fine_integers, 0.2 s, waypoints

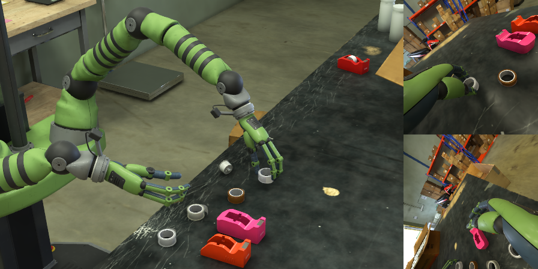R 791 -225 225, 38 91 -17, 84 -42 -36, 22, tips 20 67 141, 23 104 144, 6 102 144. L 815 143 45, 0 0 -100, -98 20 0, 39, tips 26 -63 143, 23 -119 140, 5 -115 143. Camera 1527 -1199 986, -48 73 -48, 84 54 -3
79107,-22516,22540,-17382,-7378,-11453,2166,2050,6651,14086,2311,10396,14382,625,10238,14367,81505,14290,4468,19902,-24295,45,3887,2587,-6332,14277,2329,-11949,14047,502,-11488,14321

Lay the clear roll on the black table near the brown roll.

79125,-22497,22502,-17348,-7371,-11455,2134,2066,6678,14089,2318,10416,14379,620,10238,14367,81473,14324,2176,19906,-24312,27,2331,2646,-7548,13769,2327,-11297,14251,592,-10793,14412
